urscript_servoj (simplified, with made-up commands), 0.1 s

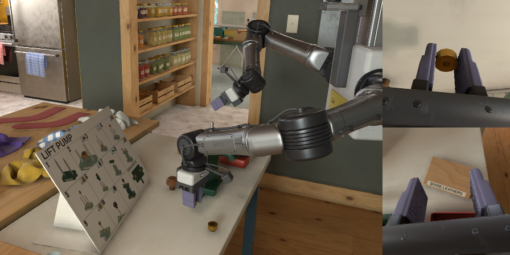R joints 112 41 -126 134 39 -86 -59, 494 -213 213, 75 -25 -62, -32 -95 0, 57. L joints 87 45 -108 89 88 -70 15, 565 290 62, 0 0 -100, 48 88 0, 27. Torso joints 303. Base. Camera 534 1226 617, 4 -94 -33, -100 -5 3
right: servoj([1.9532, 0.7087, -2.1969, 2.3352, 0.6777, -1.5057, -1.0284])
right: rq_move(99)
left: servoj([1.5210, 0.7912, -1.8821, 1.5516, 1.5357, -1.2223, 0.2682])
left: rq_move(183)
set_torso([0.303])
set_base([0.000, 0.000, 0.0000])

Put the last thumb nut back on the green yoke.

right: servoj([1.9481, 0.7077, -2.1996, 2.3325, 0.6713, -1.5050, -1.0261])
left: servoj([1.5785, 0.7780, -1.8736, 1.6111, 1.5583, -1.2734, 0.7010])
left: rq_move(255)
set_torso([0.305])
set_base([0.000, 0.000, 0.0002])
